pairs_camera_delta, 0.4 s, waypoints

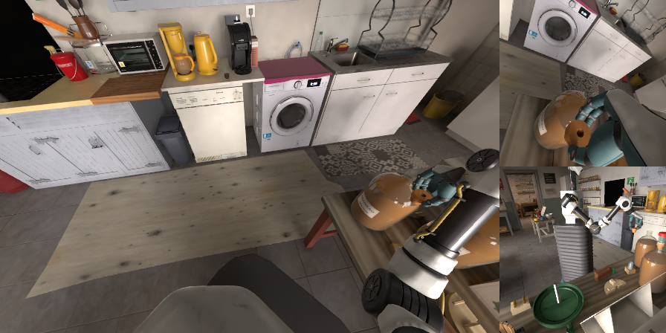R 497 80 477, 3 65 76, 28 -73 62, 34, tips 15 19 124, 24 69 125, 6 68 125, -10 43 56, -22 42 51. Base. Camera 764, -3 -66 -75

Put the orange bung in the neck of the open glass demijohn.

position x=+60 y=-99 z=+4 rotation rx=+0.2 ry=+4.9 rz=+5.2 grip=-15 thumb thumb_x=+0 thumb_y=+15 thumb_z=-3 index index_x=-1 index_y=-6 index_z=-2 middle middle_x=+0 middle_y=-7 middle_z=-3 ring ring_x=+0 ring_y=+0 ring_z=+0 little little_x=+0 little_y=+0 little_z=+0 | base forward=+0 left=+0 turn_left=+0.0
